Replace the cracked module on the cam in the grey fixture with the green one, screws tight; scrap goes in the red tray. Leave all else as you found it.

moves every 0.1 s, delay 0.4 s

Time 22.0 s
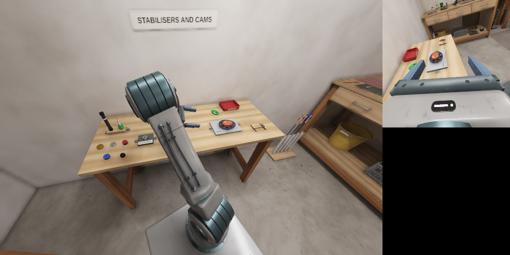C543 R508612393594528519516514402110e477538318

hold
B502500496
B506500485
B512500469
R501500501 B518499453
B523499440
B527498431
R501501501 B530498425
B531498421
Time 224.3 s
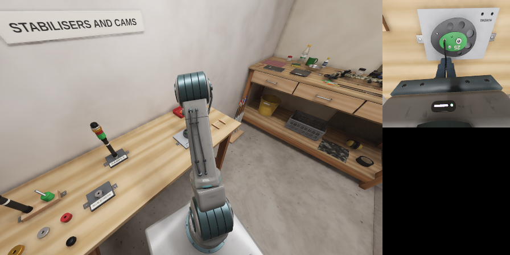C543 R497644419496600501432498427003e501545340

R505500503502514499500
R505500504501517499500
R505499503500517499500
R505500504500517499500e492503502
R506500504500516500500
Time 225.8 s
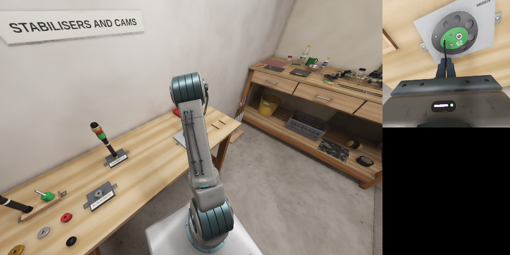C543 R500645421498600503414500449003e498546341

R522501505499547499500
R521501501499544499500
R520501498499540499500
R519501495499539499500
R519501492498539499500
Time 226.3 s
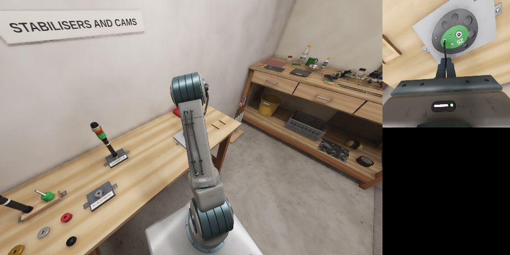C543 R504645422498600504402499479003e497546341

R518501489498539499500e489502499
R517502487498538499500
R515502485497538498500
R513502482497539499500
R511502480497539499500
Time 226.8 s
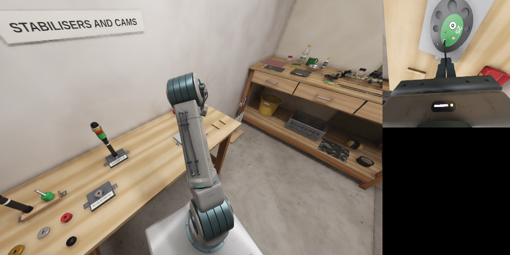C543 R511645421500600505408498538003e495547341

R508502479497539499500
R506502478496539499500
R503501477497539499500
R500501476497539499500
R496501476496538500500e481503492
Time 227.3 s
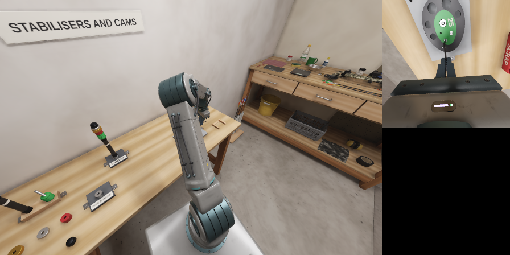C543 R516645415502600504455498589003e489546338

R492501476496538500500
R489501477496538500500
R486501478496538501500
R484501481496534502500
R484501483496529501500
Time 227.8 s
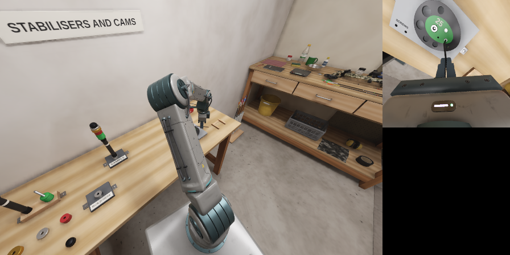C543 R517644408504600502512497599003e483546334

R486501487496518502500
hold
hold
R490502492497501502500
hold
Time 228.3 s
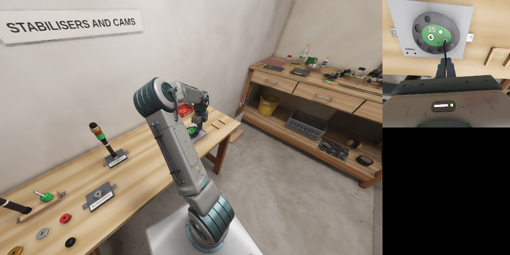C543 R513644403505600501563496577003e475547331

R491502493
R494502496497498503500
R499502502497492503500
R502502506498490502500
R503502507499491501500
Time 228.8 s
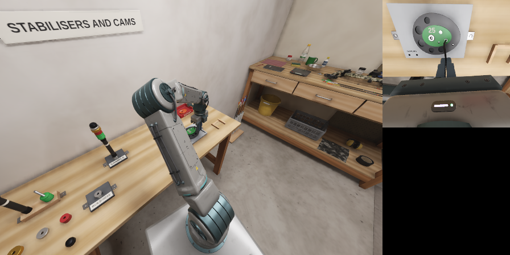C543 R513644402505600500565497576003e474548330

R502500505500494501500
R501500503
R501499502500498501500
R500498501
R500497501
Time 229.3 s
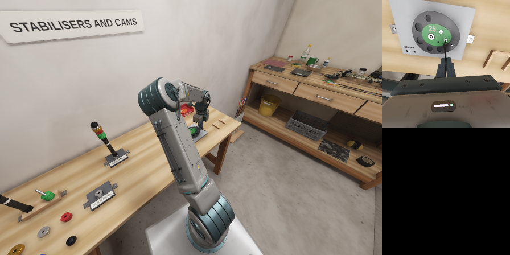C543 R515644405504600498556500583003e477549334

R500496501
R500496500
hold
hold
R499500500
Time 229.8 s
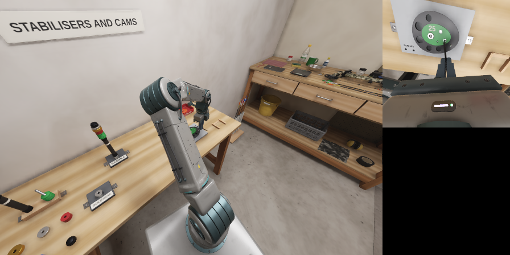C543 R515643405503600498553500585003e478548335

hold
R500498501500501500500
R505489504502508502500
R512481510504517504500
R523485520506534509500
R533497530506548514500
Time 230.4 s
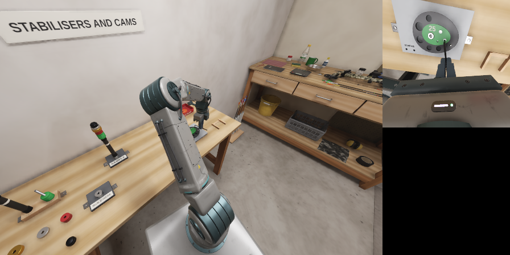C543 R515643405503600498554500584003e478548334

R539506534504556518500e527519535
R540508535503557521500e531521535
R539508535500556523500
R539509534498555525500
R538512532495551525500
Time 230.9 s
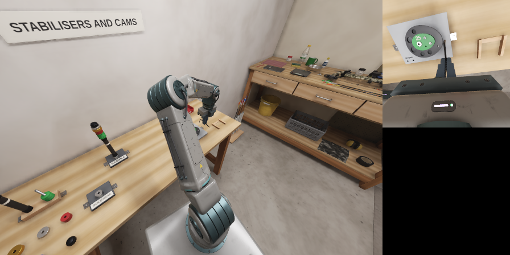C543 R523638413492600506584504554003e484549339

R533515528494544524500
R522520520496529517500
R512524510498515509500
R505520500500505503500
R505514495e501507504
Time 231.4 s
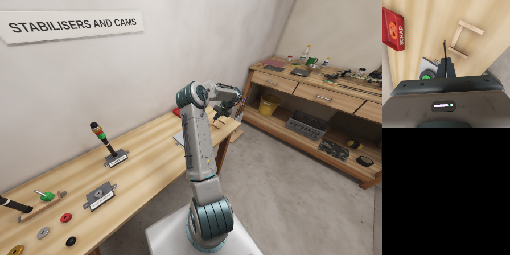C543 R543643430468591525584540464003e503561356

R507509493500500500500
R507510493
R506512494
R505512495
R503511496
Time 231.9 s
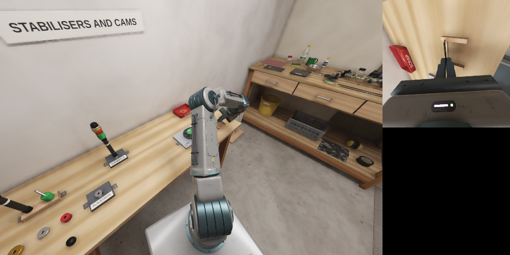C543 R550652434460586532563551441003e512568362

R502509498
R501506499
R501503500
hold
hold
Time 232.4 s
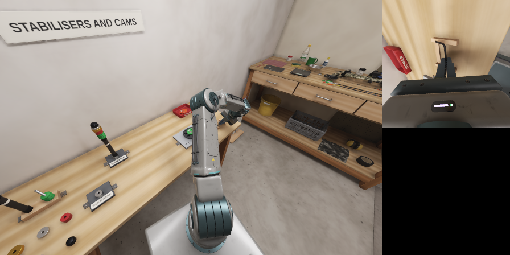C543 R553657431461586531563550441003e513570363

hold
R499500500500500500513
hold
hold
hold
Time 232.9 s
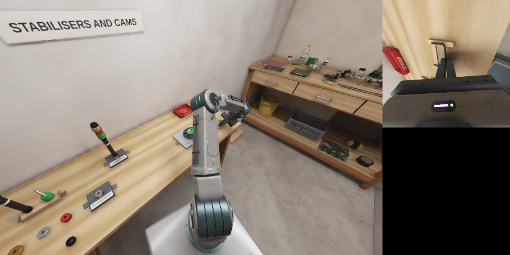C543 R553659431461587531563550441003e513571363

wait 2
R501498499
R505489496
R508477493501498499500
R508465493504493497500
R505458495506488495500
R502458498506486495500e499482488
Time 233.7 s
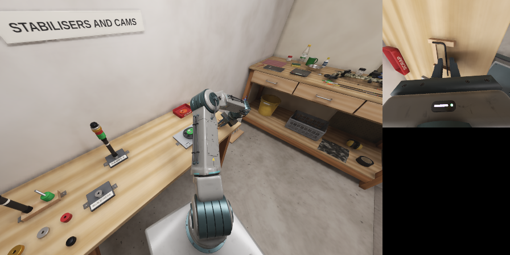C543 R553658430461587531563550441016e514570363

R501462499506486495500e499486490
R500471500505488496500e500489492
R500478500504491497500e500491494
R500487500
hold
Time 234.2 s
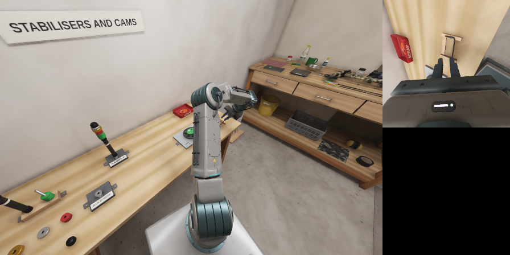C543 R556640429461587531575550456016e514562358

R500500500501500500500
hold
R500500500500500500500
hold
hold
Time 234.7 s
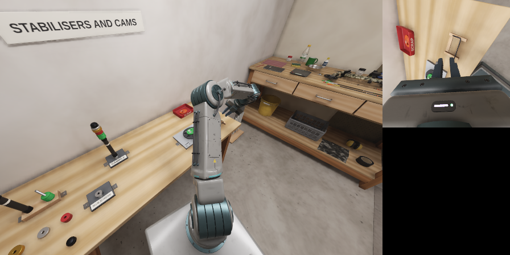C543 R556633429461587531581549466016e514559355

R500500500
hold
hold
hold
hold
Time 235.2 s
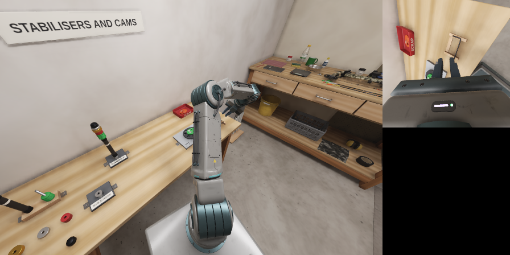C543 R556633429461587531581549466016e514559355

hold
hold
hold
hold
hold
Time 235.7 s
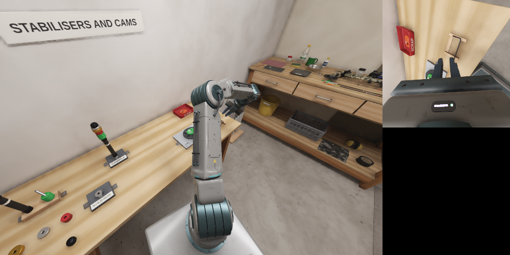C543 R556633429461587531581549466016e514559355

done
